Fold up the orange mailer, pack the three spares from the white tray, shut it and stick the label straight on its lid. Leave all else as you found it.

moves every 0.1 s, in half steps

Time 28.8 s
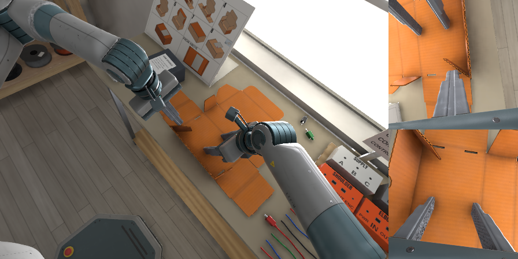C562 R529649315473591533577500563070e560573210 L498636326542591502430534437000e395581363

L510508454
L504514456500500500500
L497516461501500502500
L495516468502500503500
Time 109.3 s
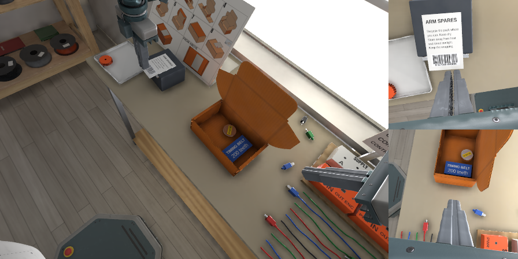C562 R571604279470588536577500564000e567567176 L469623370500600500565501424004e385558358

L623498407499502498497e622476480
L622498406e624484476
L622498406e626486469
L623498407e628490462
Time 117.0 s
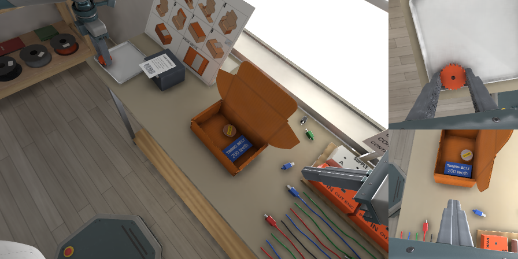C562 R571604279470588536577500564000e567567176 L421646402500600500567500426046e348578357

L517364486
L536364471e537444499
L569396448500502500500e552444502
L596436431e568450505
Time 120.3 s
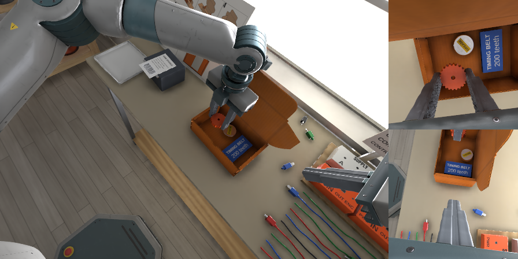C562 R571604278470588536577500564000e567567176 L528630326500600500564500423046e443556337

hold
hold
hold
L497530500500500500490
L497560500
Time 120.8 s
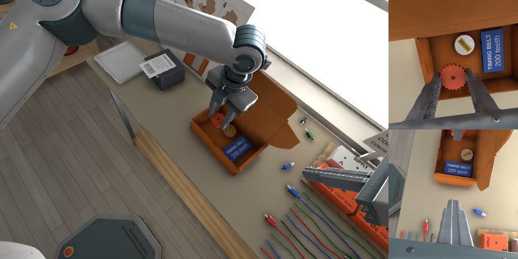C562 R571604278470588536577500564000e567567176 L528631327500600500564500423046e443557337

L497582500
L498582501e512542508
L497570500
L497556500
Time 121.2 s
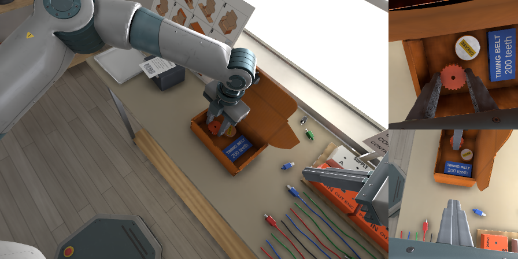C562 R572604279470588536577500564000e567567176 L528645327500600500564500423046e444563339

L497534500
L497514500500500500510
L497502500500500500509
hold
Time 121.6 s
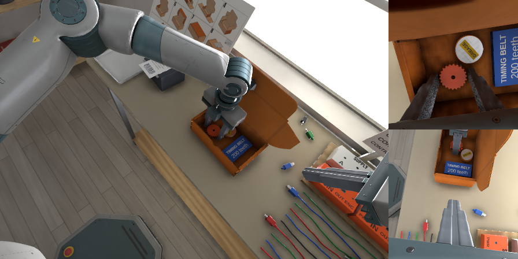C562 R571604278470588536577500564000e567567176 L528649327500600500564500423055e445566339

hold
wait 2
L497490500
L497452500
L497408500499502498500
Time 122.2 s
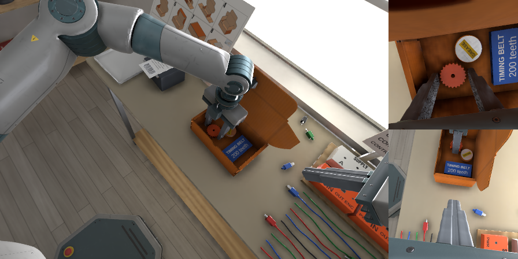C562 R572604279470588536577500564000e567567176 L528646327500600500564500423055e445565339

L492374503499506498500e487446487
L487364510498516497496e480446491
L475372520494536492500e465454505
L465388533491556489497
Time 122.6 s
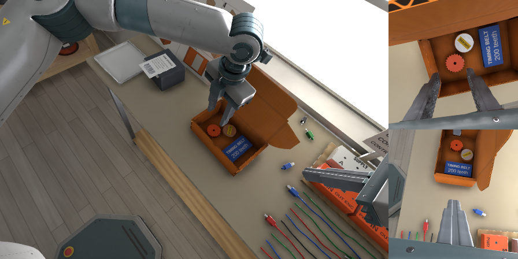C562 R572604278470588536577500564000e567567176 L526624329502600498553497416048e440556338

L457410542489570486500
L452430546489576483497
L453444547491578482500
R495494504 L455450546492578481497e445518536
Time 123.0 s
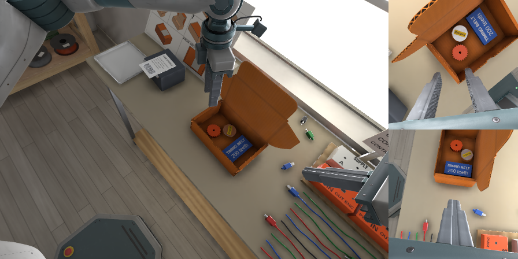C562 R571604279470588536577500564000e567567176 L519612336509599489512488401042e429555345

R491480525498500501500 L463450550493578478500e452518530
R484462551497500502500 L471450554494578477500
R480448572495498504500 L486448562494576474500
R478444579495498504500 L501448568496574472500
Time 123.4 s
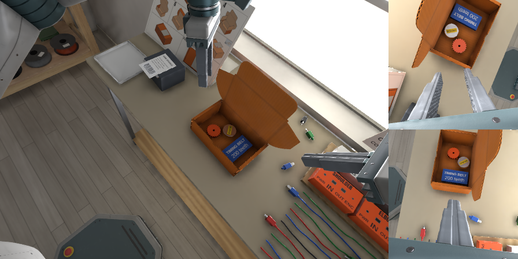C562 R569598287468588534577503564000e565564184 L515604346516597479466486407042e422558350

R479448573497498505500 L521450568497568474500
R481454563 L537452565499560476500
R486460550498498504500 L546462558500554477500
R491474533 L552486546501548479500
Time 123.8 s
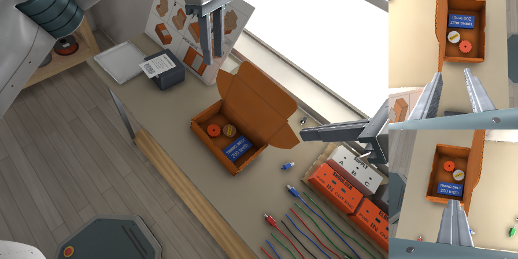C562 R567591298465588532576506565000e559560200 L521596357521593471434491426042e430561347

R494486515498500501500 L551514531502540480500
L536522517503526488500
hold
hold
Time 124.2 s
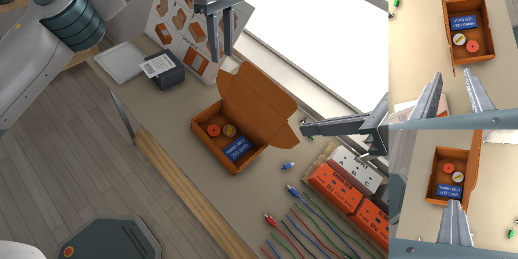C562 R567590299465588532576507565000e558559203 L527599361523592468423497436042e441563341

hold
L498500497502500499500
R497498500 L498500497
hold
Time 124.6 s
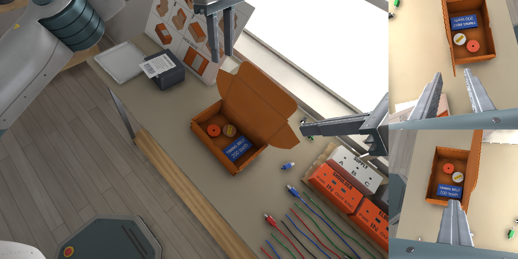C562 R567590299465588532576507565000e558559203 L527599361523592468423497436042e441563341

hold
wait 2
L495498494
L495498494
hold
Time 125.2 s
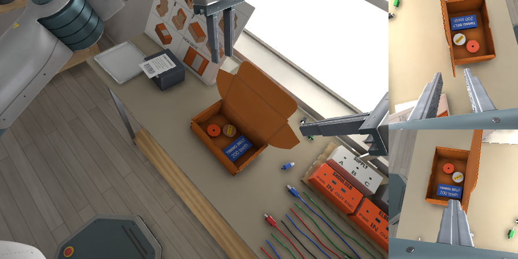C562 R566590299465588532576507565000e558559203 L527599360523592468423498436042e440563342

hold
hold
L501518489
L506540482e497520510
L510558477
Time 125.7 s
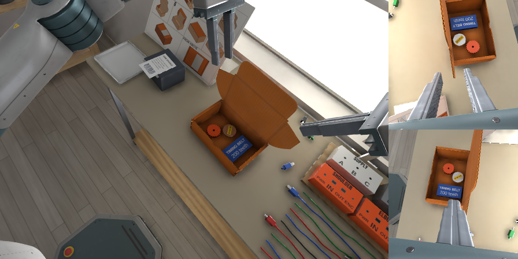C562 R566590299465588532576507565000e558559203 L528601359523592468423498436042e439565343

L511562476
L513562474
L511558476500500500478
L508540481
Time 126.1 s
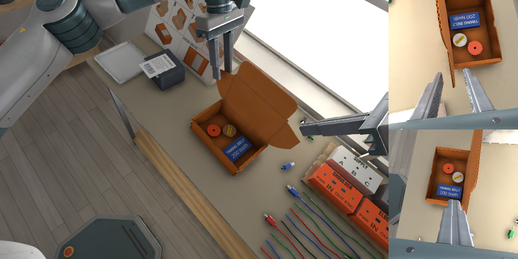C562 R566590299465588532576507565000e558559203 L530612356523592469423498436024e437570346

hold
hold
L496498498499500498480
hold
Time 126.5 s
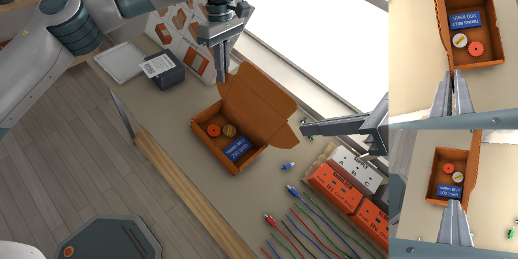C562 R566590299465588532576507565000e558559203 L531615354523592469423497436003e437572347

hold
hold
L498498497502500499500
L493500495507500492500
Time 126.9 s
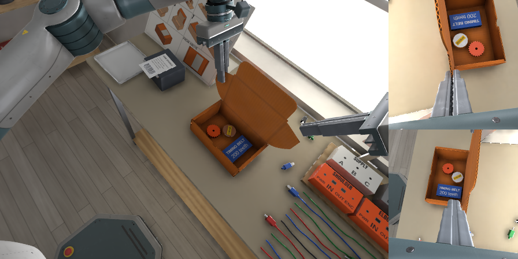C562 R567590299465588532576507565000e558559203 L531615354523592469423498436002e436572347

L487502490513500484500e438502531
L480504485522500473500e403502549
R492498503 L475506481527500466500
R474500528 L474508480530500464500
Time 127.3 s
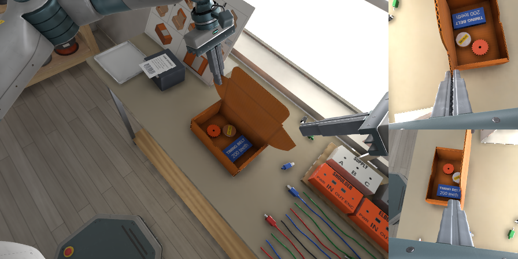C562 R566589299465588532576507565000e558558203 L528615352538591480424518437002e422571354

R454500555 L477510480528500468500
R436500577e465492569 L483508485520500477500
R429498584
R428498586
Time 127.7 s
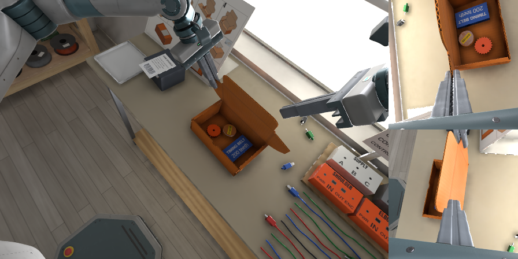C562 R556590312465588531576507565000e553557212 L525616350549586490428534439002e408573359

R427500581
R420502573
R416506562
R428508532503500498500
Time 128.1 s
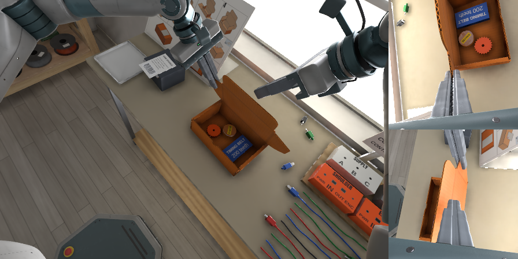C562 R543590324465588531576507565000e547556223 L525616350549586490428534439002e408573359

R446510500506502495500
R461512477510504490500
R465516466513504487500
R465526466515504483500
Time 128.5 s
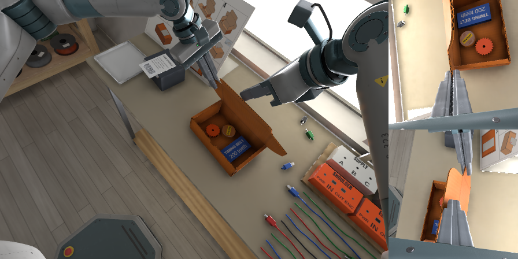C562 R536593322472588537577498563000e551556216 L525616350550586489428535440002e408573359

R467536468516504482500e531494430
R470550472515506480500
R480558478515506480500
R489558486513506482500
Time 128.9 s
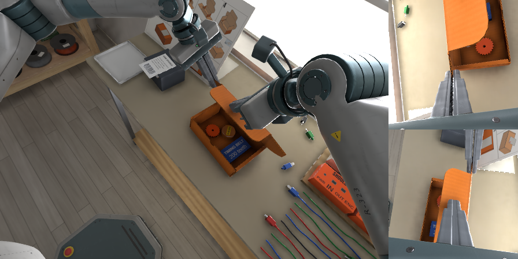C562 R532601319484586548579482559000e555554204 L525616350551586490428535440002e407574359

R497556492515504483500
R503548498512504486500
R506540501510504487500
R507530502505504491500
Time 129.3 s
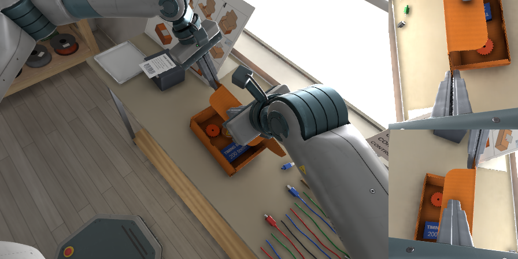C562 R532607319493583555578470555000e557555199 L525616350551586490428535440002e407574359

R506524501503502495500
R504518499500500497500
R503510495
R505488478494498505500
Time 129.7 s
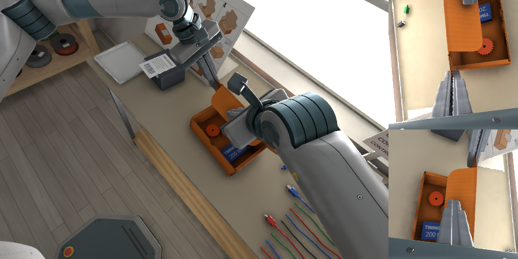C562 R532609319495582556577468554000e558555199 L525616350550586489428535440002e408574359

R515464458489498509510
R537442440487498513509
R558428431486496514509
R572426430485494517500
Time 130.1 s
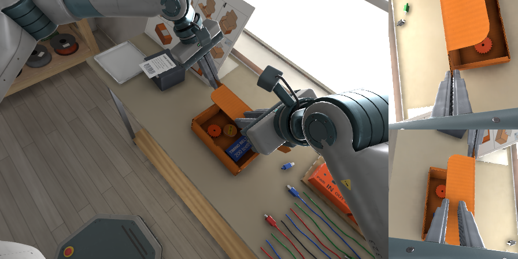C562 R539600310488586550578477558018e559555193 L525616350549586490428534439002e408573359

R580428431486494514510e505496471
R589448429492494503500e507496461
R596468424497496490510
R600496420504498476500
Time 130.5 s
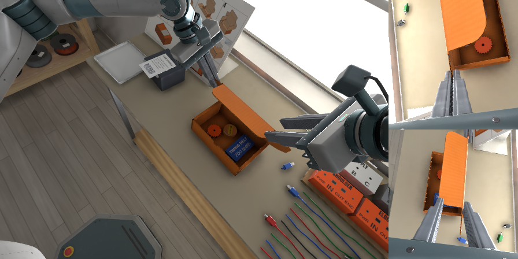C562 R554592298485587546577481561038e561554185 L525616350550586490428534439002e408573359

R597516426508500468500 L498502497
R576542455508500471500
R548556487507500479500
R521548507
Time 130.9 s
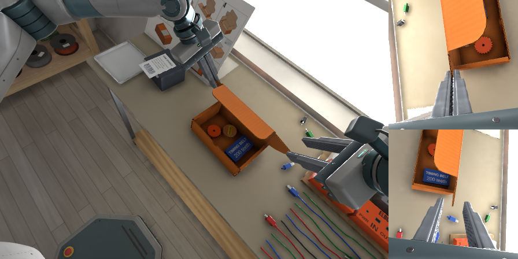C562 R566599291498586550573467560038e564558174 L525616350549586490428534439002e408573359

R506528508501500494503
hold
hold
hold
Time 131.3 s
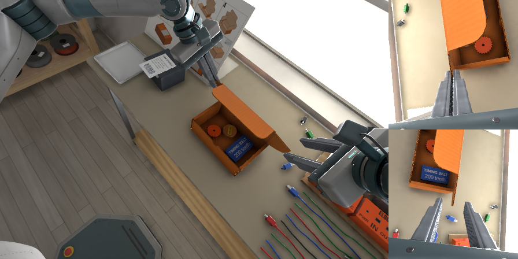C562 R567601292500586550572465560041e564559174 L525616350549586490428534439002e408573359

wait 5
R498498501
hold
hold
hold
R497518510
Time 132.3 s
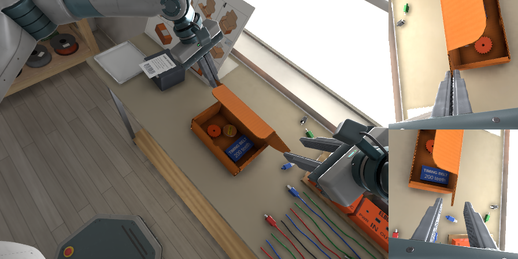C562 R567601292500586550572466560041e564559174 L525616350549586490428534439002e408573359

R497536522
R496554531e505520532
R497558535500498500500e505522535
R496558534
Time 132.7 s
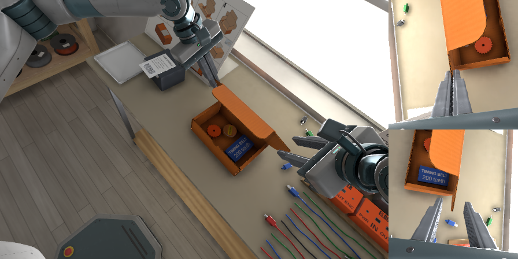C562 R567608296499587550572466560041e565562178 L525616350549586490428534439002e408573359

R498554530500498500479
R499538521
hold
hold
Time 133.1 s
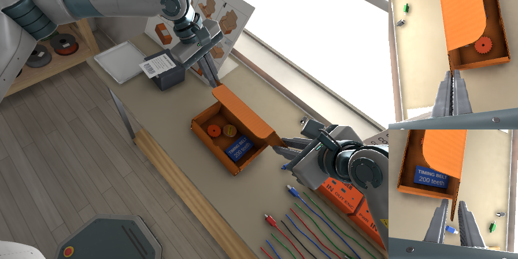C562 R567616301499587550572466561020e565565182 L525616350549586490428534439002e408573359

R497498500500500500480
hold
hold
hold
R496498498503504500500 L496502498500498500500
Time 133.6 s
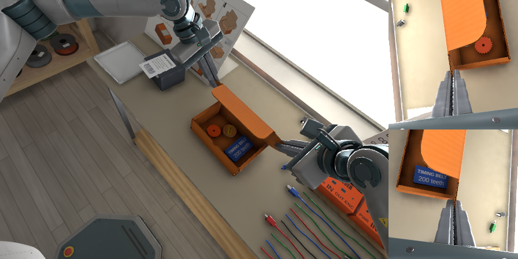C562 R567616301499587550572466561002e565565182 L525616350549586490428534439002e408573359

R492502496507522505500 L492504493495478494500
R487506493513544510500 L487506487490456490500e467496506
R483508491517560515500 L486508483484438487500e461490505
R478508492518570516500 L487508480482432487500
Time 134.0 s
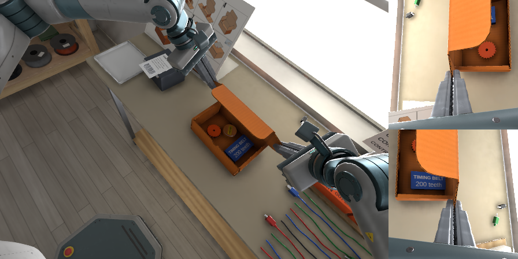C562 R565617300506583555583466543002e566564178 L524617349555583497444534425002e403572360

R478506495516572518500 L488508479479428486500
R479506496518572516500 L491508479479428483500
R479506499515568516500e492478516 L493508478482434487500
R480504501514562517500e490476529 L495506478481440489500
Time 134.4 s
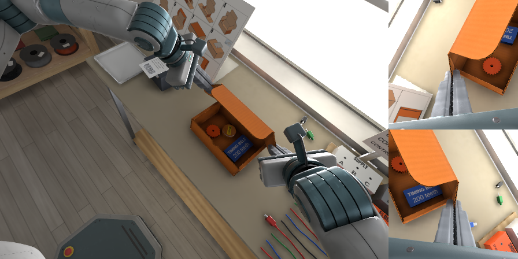C562 R562618299522578559596472502002e565561176 L523618346562578511482528406002e399571360

R483504501512558516500e490482539 L499506480483442491500
R482504504511556514500e490486546 L499506480484444490500
R482504504513556513500e490492549 L501506479484444487500
R482504504514558514500e490494554 L501506479484444487500
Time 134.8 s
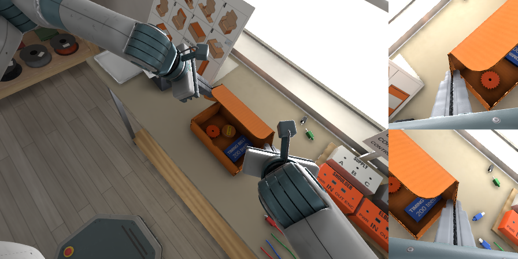C562 R559618300535575557593481467002e563558181 L522618343561575525517518403002e403569359

R482504506515562516500e485494565 L504506479482440487500
R482502509516568518500e481492579 L507506477480434485500
R482502512519572518500e477494587 L510506477479428483500
R482504512522570515500e476498588 L509508475483430478500
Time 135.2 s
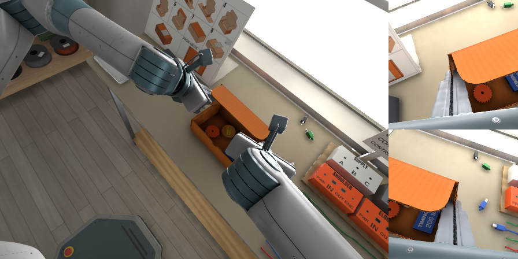C562 R557619301549572549574495433002e560557193 L524618340556573540553505415002e413568356

R481512505527554502500 L503514478495448471500
R482520497532532485500 L494522479510468464500
R480528488532512470500 L487530480523488461500
R479532483531502462500 L481536482533500461500
